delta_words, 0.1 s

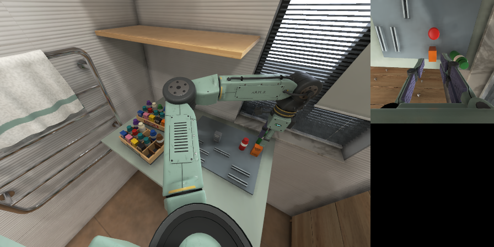R 344 421 342, 0 100 0, 51 0 86, 37. Base. Camera 547, 0 69 72, 100 0 0

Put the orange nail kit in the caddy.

R left 1 down 6 away 1 tipaway 0 B500500500
